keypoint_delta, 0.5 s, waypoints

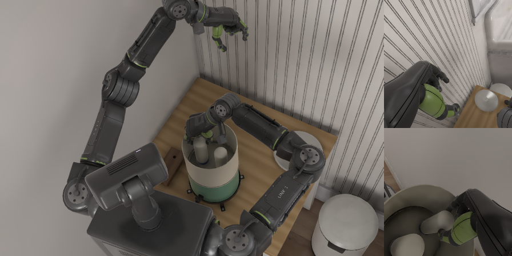R -126 1462 800, 1 100 0, -100 1 3, 23, tips 14 20 124, 15 74 125, 6 44 73, -10 40 65, -22 39 59. L 6 1121 935, 24 96 -14, -91 17 -38, 33, tips 15 -14 124, 15 -80 126, 6 -43 74, -10 -40 66, -21 -39 60. Base. Camera 1771, -9 86 50, 99 10 0

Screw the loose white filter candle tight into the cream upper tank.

R500499501475500478524500518t503522495i503477494m500500494r500500494l501501496 L500500500504500502496501499t500500500i500500500m500500498r500500499l500500500 B500500500
